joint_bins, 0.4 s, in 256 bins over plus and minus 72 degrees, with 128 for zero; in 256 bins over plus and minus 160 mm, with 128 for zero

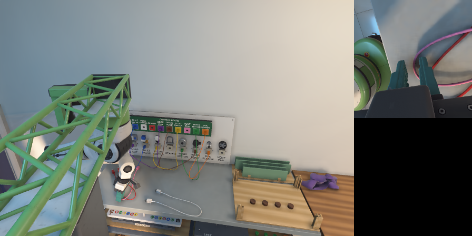R joints -70 71 129 127 -47 -88 -145, 547 71 21, -2 26 -97, 97 -24 -9, 22. Torso joints 538. Base. Camera -387 -212 930, 91 -4 -42, -4 -100 0

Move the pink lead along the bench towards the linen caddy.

128 128 128 127 128 128 128 0 128 128 128 128
